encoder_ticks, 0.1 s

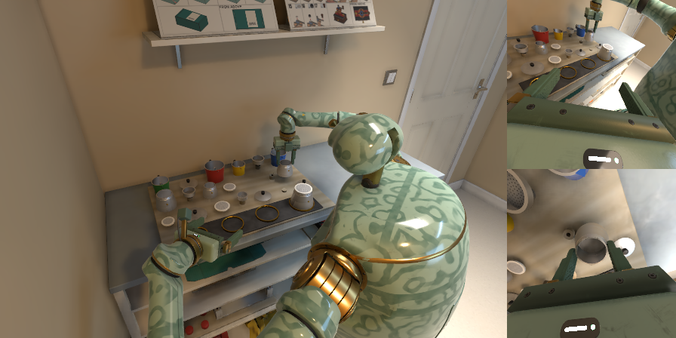R joints 111 61 -102 87 -119 107 -142, 528 -407 969, 0 0 -100, -73 -68 0, 56. L joints 36 78 -22 128 -57 55 -69, 401 181 1090, 16 -94 -32, -98 -17 2, 110. Torso joints 280. Base. Camera -4 592 1637, 49 -69 -53, -81 -58 0
3307,2746,889,3038,698,3260,437,56,2463,2940,1802,3506,1397,2678,1268,110,280,0,0,2048

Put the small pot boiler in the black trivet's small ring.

3310,2703,907,3089,701,3276,524,46,2462,2940,1803,3506,1398,2677,1267,110,280,0,0,2048
